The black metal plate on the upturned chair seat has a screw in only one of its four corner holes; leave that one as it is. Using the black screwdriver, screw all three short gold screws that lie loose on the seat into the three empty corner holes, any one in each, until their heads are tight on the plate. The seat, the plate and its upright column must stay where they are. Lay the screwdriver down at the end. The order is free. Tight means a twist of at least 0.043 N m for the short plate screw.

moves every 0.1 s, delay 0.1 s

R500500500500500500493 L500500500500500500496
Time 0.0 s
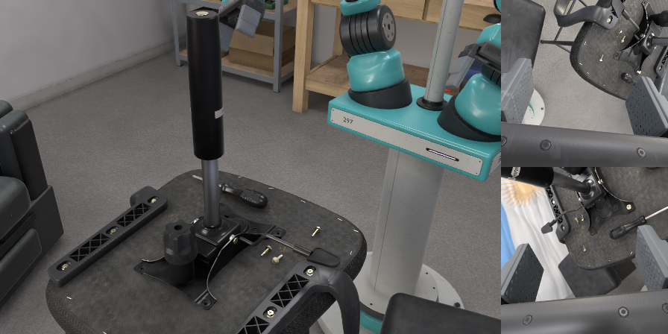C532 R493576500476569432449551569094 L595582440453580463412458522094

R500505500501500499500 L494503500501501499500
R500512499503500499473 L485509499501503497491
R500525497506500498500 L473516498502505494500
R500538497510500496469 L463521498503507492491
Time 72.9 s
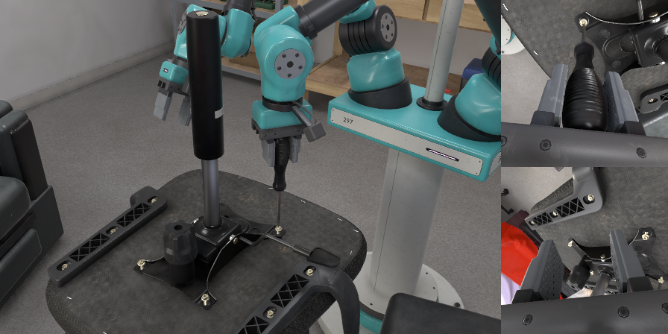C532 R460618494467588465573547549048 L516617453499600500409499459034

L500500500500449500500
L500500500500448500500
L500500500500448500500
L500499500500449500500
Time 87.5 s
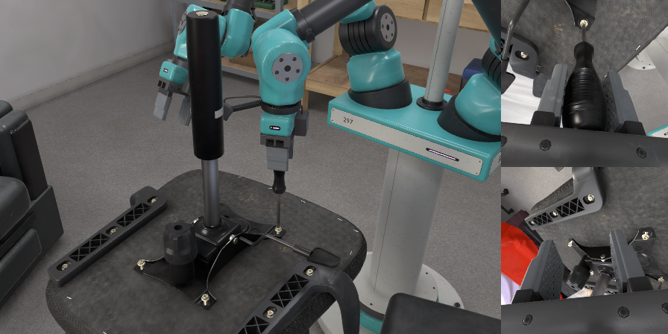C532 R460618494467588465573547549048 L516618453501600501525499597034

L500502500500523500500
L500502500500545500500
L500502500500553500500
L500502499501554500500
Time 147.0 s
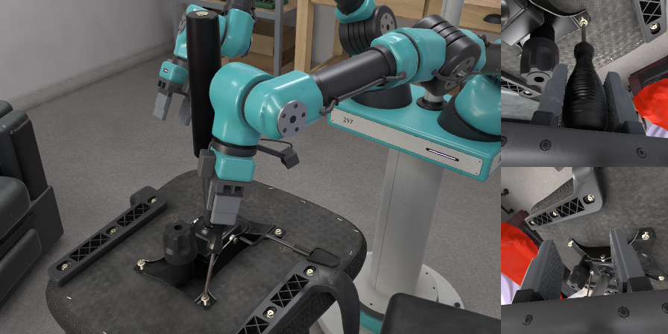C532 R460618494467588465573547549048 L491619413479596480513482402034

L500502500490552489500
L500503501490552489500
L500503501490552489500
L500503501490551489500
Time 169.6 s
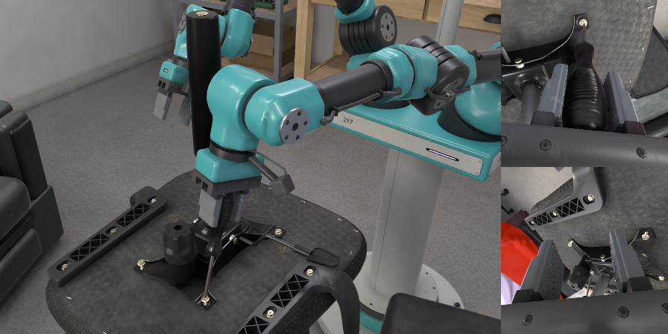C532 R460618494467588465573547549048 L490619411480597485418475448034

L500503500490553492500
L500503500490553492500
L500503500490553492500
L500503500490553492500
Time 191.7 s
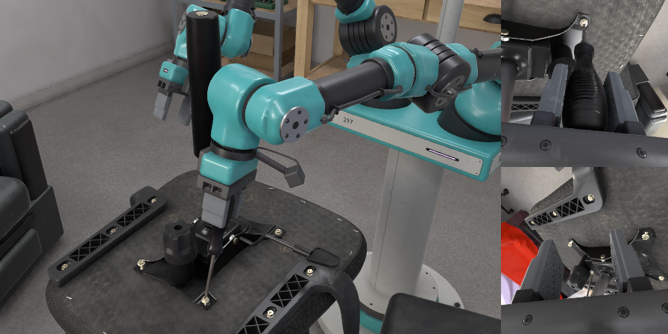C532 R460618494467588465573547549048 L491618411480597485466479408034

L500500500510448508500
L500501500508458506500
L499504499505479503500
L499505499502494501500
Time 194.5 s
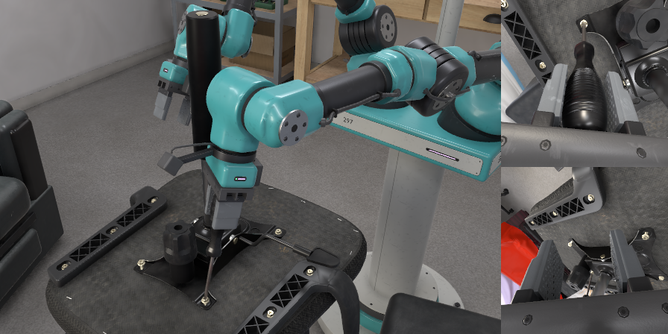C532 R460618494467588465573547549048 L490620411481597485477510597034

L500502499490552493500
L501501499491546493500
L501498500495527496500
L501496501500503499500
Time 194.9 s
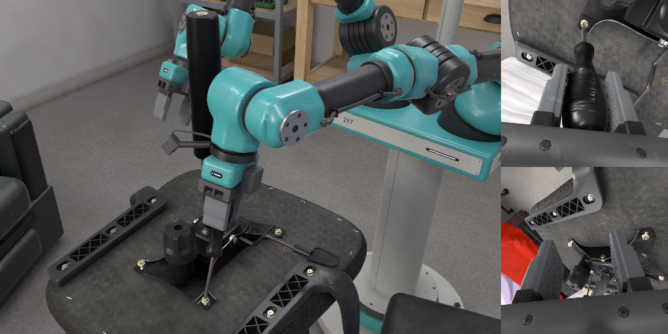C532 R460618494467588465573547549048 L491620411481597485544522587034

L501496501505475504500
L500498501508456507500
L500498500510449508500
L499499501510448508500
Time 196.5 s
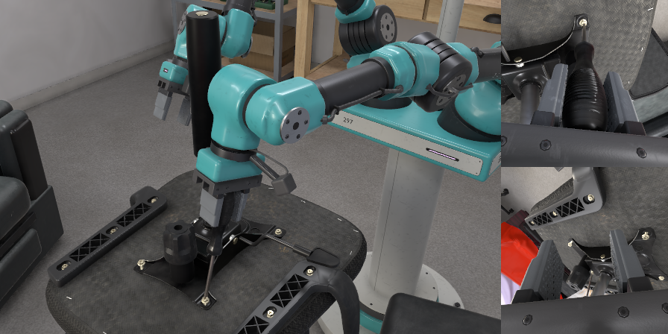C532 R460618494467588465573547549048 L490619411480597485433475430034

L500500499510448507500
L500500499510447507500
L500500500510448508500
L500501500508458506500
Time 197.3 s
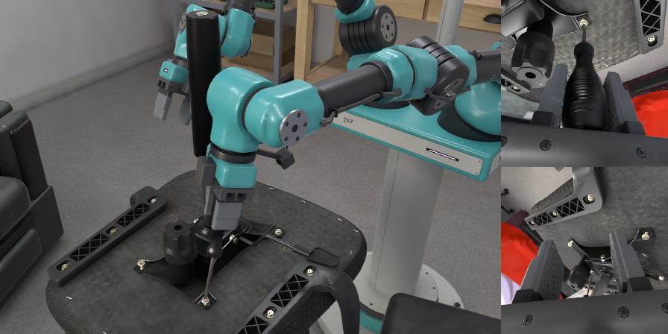C532 R460618494467588465573547549048 L490620411481597484534492406034

hold
L500502500496522497500
L499502500492544494500
L499502500490553492500
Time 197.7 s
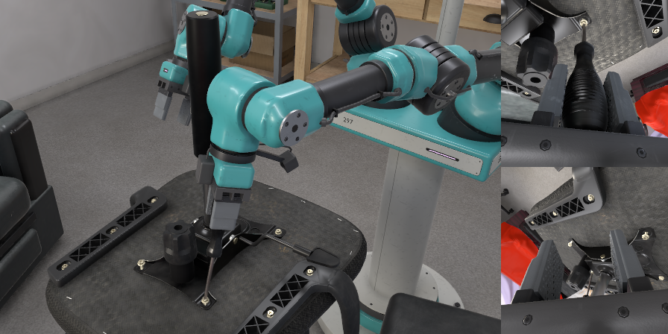C532 R460618494467588465573547549048 L490620411480597485513487402034

L499502501490553492500
L500502501490553492500
L500502501490553492500
L500502501490553492500
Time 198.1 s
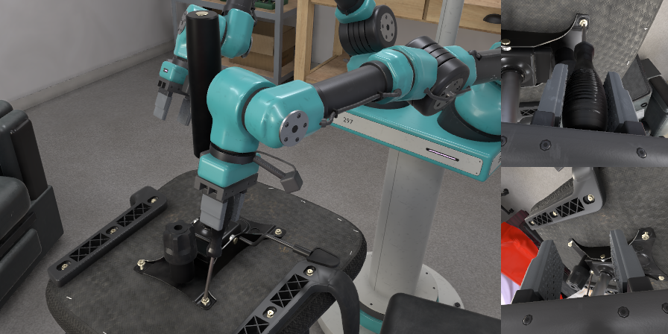C532 R460618494467588465573547549048 L490620411480597485438476425034

L500503500490552492500
L500503500490553492500
L500503500490553492500
L500503501490553492500
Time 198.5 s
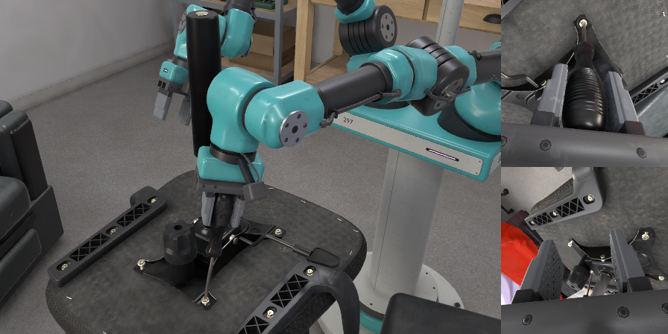C532 R460618494467588465573547549048 L490620411480597485402479495034

L500503500490552492500
L500502500490553492500
L501502500490553492500
L501503500490553492500
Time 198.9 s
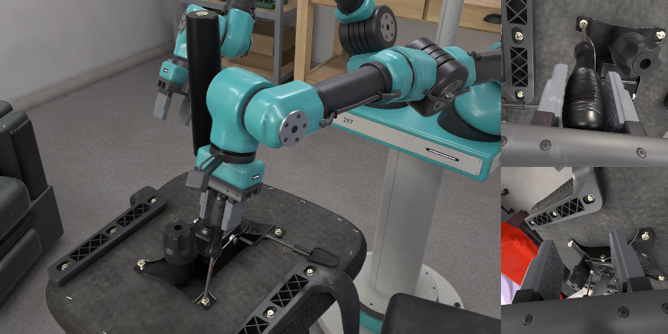C532 R460618494467588465573547549048 L490620411481597485426495567034

L501502500490553492500
L500502500490552492500
L500502499490552492500
L500502499490553492500
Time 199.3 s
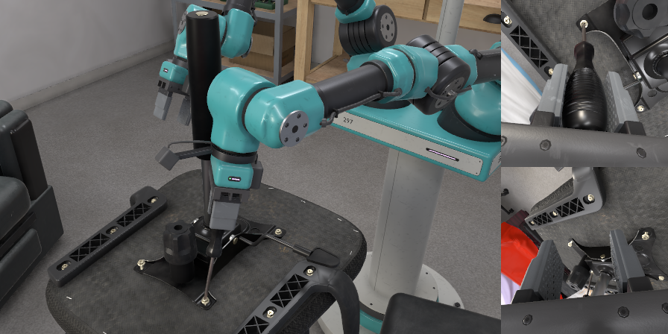C532 R460618494467588465573547549048 L491620411481597485496514599034

L500501500491546493500
L501498500495527496500
L501496501500502500500
L501496501505475504500
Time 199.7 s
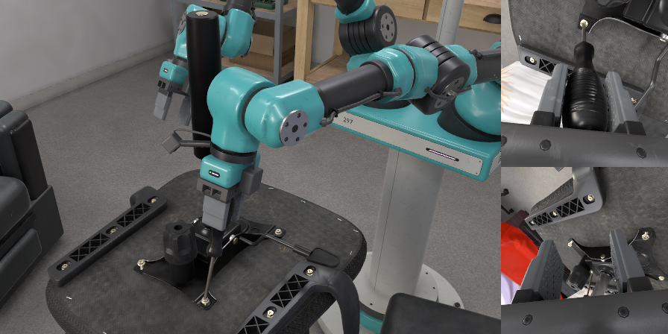C532 R460618494467588465573547549048 L491620411481597485546522586034

L500498501508456506500
L500499500510449507500
L499499500510447508500
L500499500510448508500
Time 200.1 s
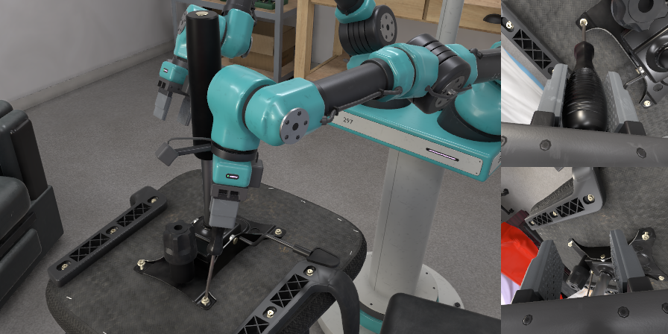C532 R460618494467588465573547549048 L491619412481597486483511598034

L499500501510448508500
L499499500510448508500
L499499500510449507500
L500500500510448507500
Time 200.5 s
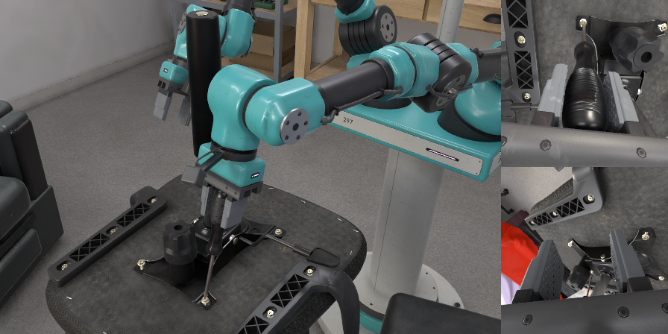C532 R460618494467588465573547549048 L491619412480597486419492558034

L500500500510448507500
L500499500510448508500
L500500500510448508500
L500500499510448508500
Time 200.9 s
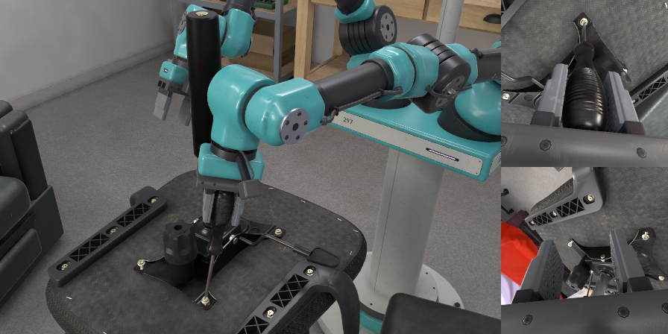C532 R460618494467588465573547549048 L491619412480597486404478482034

L499500499510448507500
L500499499510448507500
L500500500510448508500
L500499500510447508500
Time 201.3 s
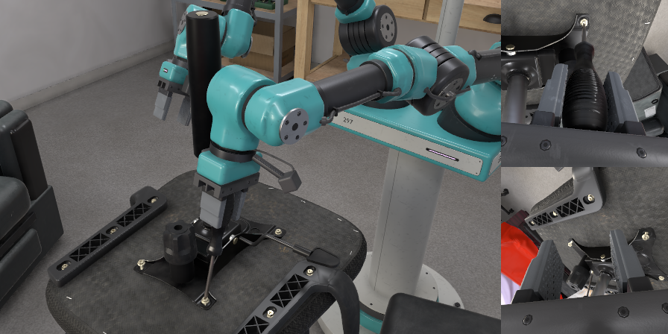C532 R460618494467588465573547549048 L490619411480597485448477418034

L500500500510448508500
L500500500510448508500
L501501499508458506500
L500504499505478503500
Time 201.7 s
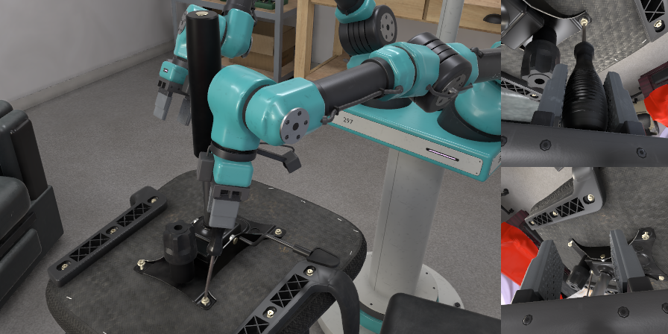C532 R460618494467588465573547549048 L490619411480597485523489403034

L499504499
hold
hold
hold
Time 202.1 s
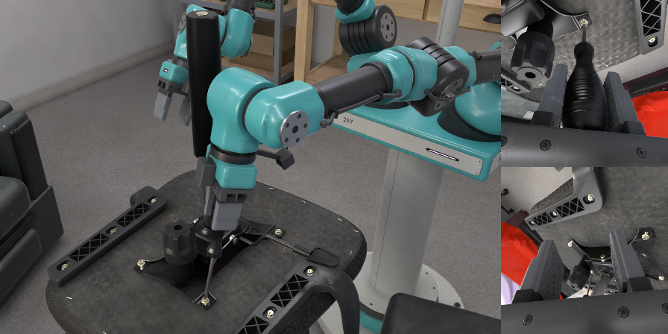C532 R460618494467588465573547549048 L490620411480597485534492406034

L500502500496521497500
L499502500492542494500
L499502501490551492500
L499502501490552492500
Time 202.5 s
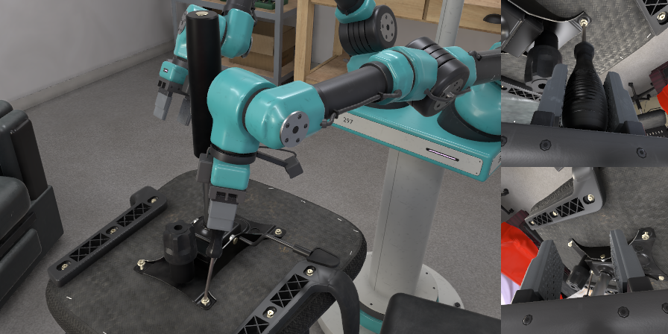C532 R460618494467588465573547549048 L490620411480597485495484402034

L500502500490552492500
L500502500490553492500
L500502501490553492500
L500502501490553492500
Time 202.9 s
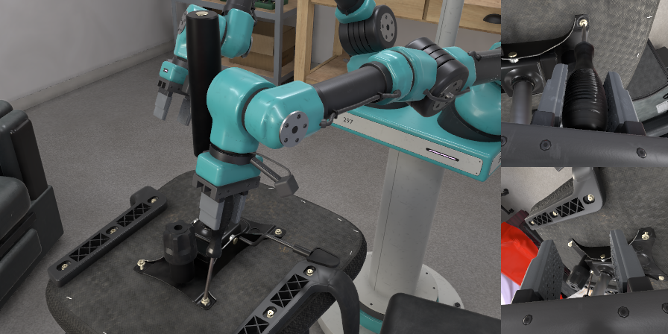C532 R460618494467588465573547549048 L490620411480597485426475438034

L500502501490552492500
L500502500490551492500
L500502500490553492500
L501503500490553492500
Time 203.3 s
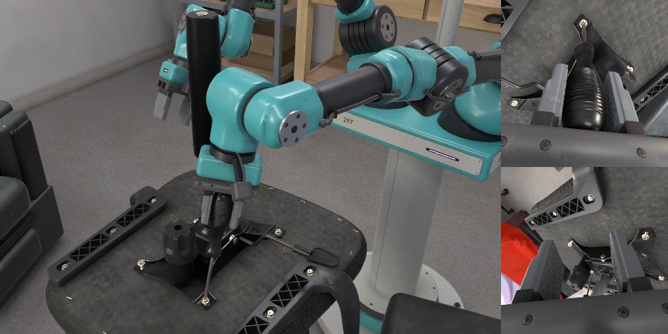C532 R460618494467588465573547549048 L490620411481597485402482512034

L501503500490552492500
L501502500490552492500
L500502500490553492500
L500502499490552492500
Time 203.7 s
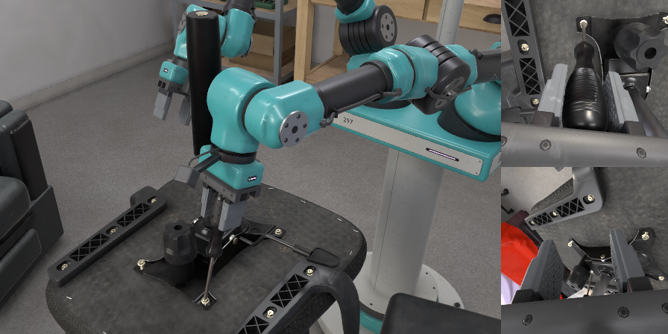C532 R460618494467588465573547549048 L490620412481597485439500579034

L500502499490553492500
L500502500490552492500
L500502500490553492500
L501502499491547493500
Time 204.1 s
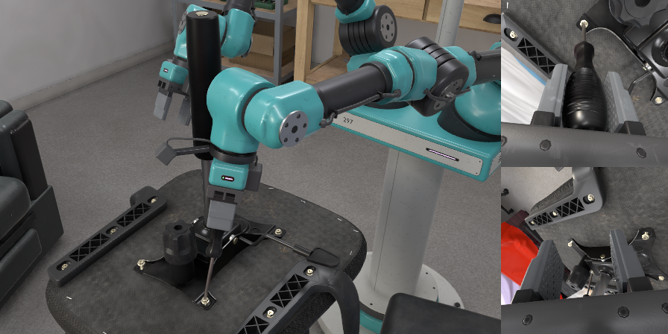C532 R460618494467588465573547549048 L491620411481597485513518598034

L501499500495529496500
L501496501499505499500
L501496501504477503500
L500497500508457506500
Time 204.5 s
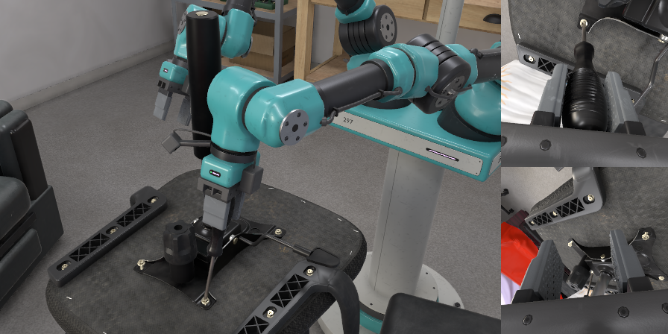C532 R460618494467588465573547549048 L491619412481597485540521589034

L500499500510450508500
L500500501510448508500
L500499501510448508500
L499499501510447508500
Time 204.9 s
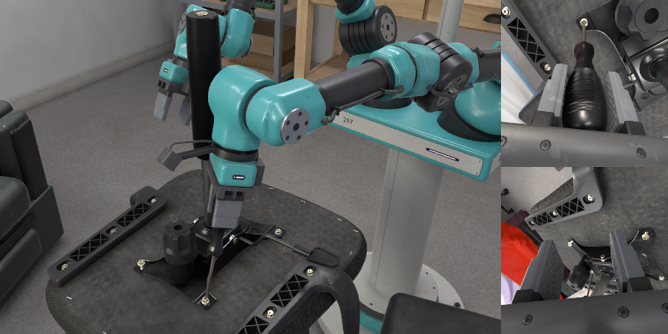C532 R460618494467588465573547549048 L491619412481597486467507594034

L499499500510447508500
L499500500510448508500
L500500500510448508500
L500499499510448508500
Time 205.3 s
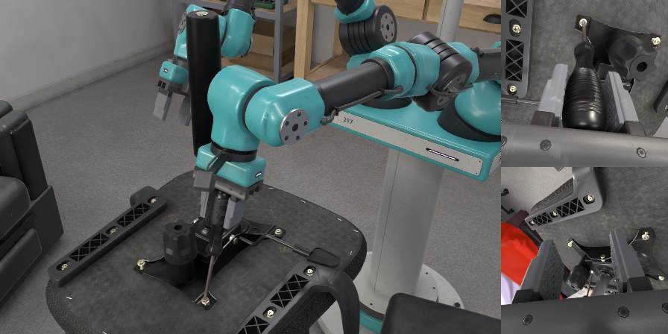C532 R460618494467588465573547549048 L491619412480597485410488543034

L499499499510448507500
L499500500510448507500
L500500500510447508500
L500500500510447508500
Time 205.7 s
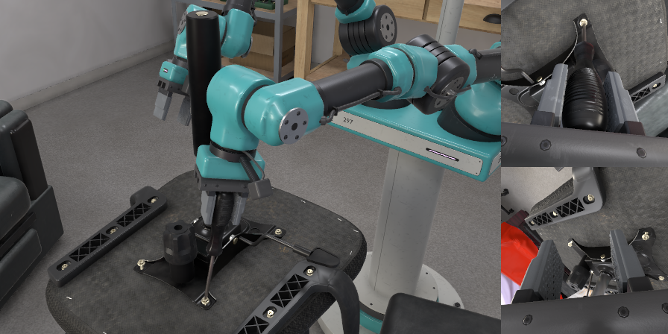C532 R460618494467588465573547549048 L490619412480597485409476466034

L500499499511447508500
L500499500510448508500
L501500499510448508500
L500500500510449508500
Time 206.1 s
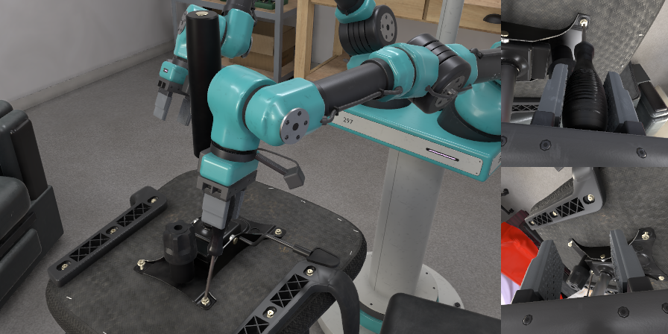C532 R460618494467588465573547549048 L490619411480597485464478409034

L500500499510448508500
L500500500509455506500
L500504499505475503500
L499505499
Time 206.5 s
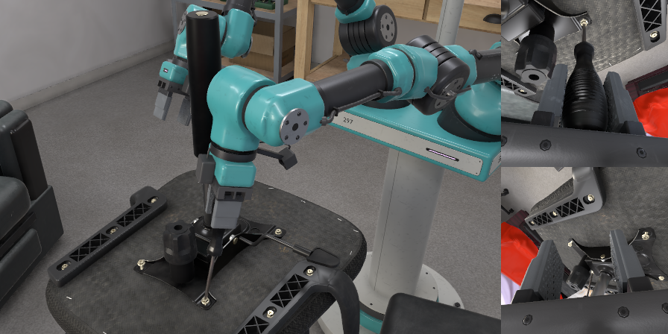C532 R460618494467588465573547549048 L490619411481597485532492406034

hold
hold
L500502500496522497500
L500502501492544494500
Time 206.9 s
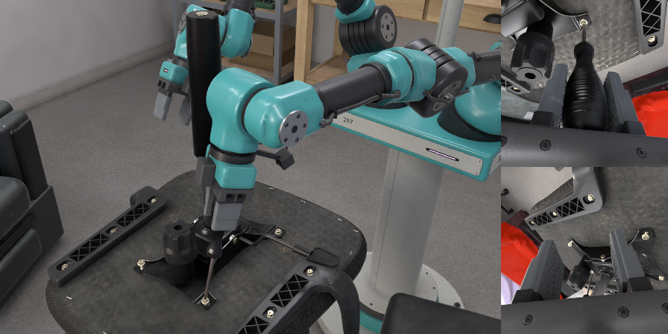C532 R460618494467588465573547549048 L490620411481597484530491405034

L500502501490552492500
L499502501490552492500
L499502500490553492500
L500502500490553492500
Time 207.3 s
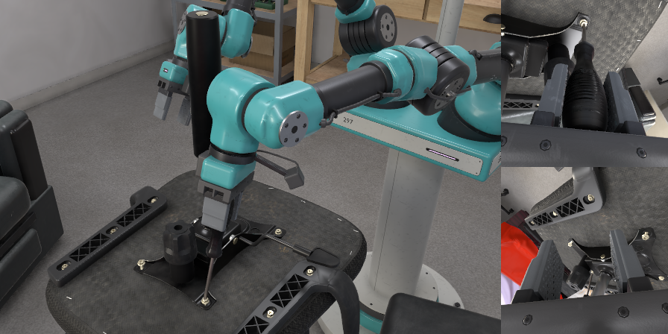C532 R460618494467588465573547549048 L490620411480597485455477413034

L500502501490553492500
L500502501490553492500
L500502501490553492500
L500502500490552492500
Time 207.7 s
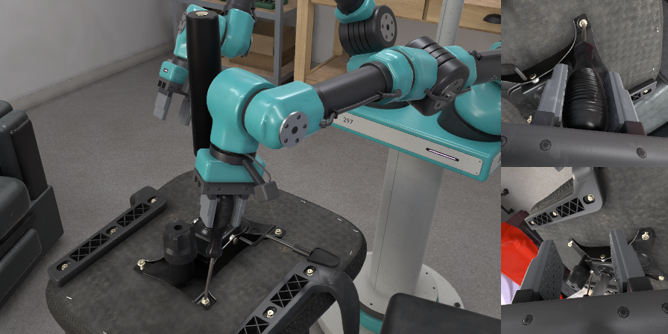C532 R460618494467588465573547549048 L490620411480597485406477475034

L500502500490552492500
L501503500490553492500
L501503500490553492500
L501502500490553492500
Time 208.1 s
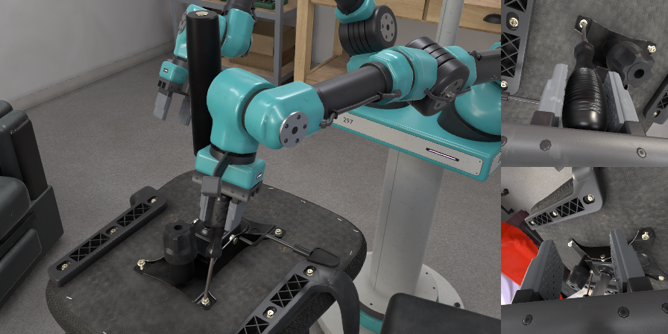C532 R460618494467588465573547549048 L490620411480597486415490552034

L500502500490552492500
L500502500490553492500
L500502500490553492500
L501502499490553492500
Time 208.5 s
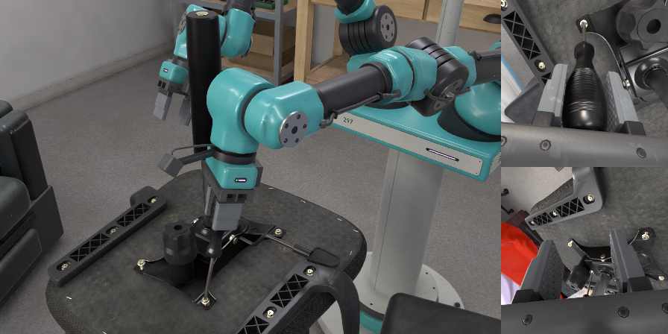C532 R460618494467588465573547549048 L491620411481597485476510597034

L500502499490553492500
L500501500491546493500
L501498501495526496500
L502496501500502500500
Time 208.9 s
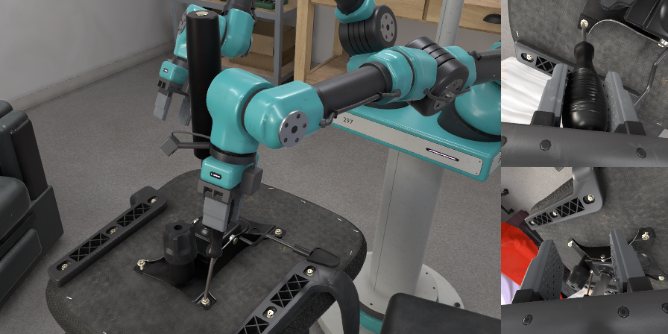C532 R460618494467588465573547549048 L491620411481597485545522587034

L501496501505475504500
L500498500508456507500
L499499500510449508500
L500499500510447508500
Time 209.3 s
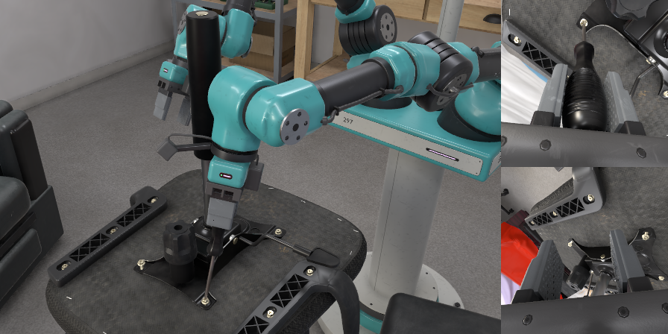C532 R460618494467588465573547549048 L491619412481597485504516599034

L500500501510448507500
L499499501510449508500
L499500500510448508500
L500499500510447508500
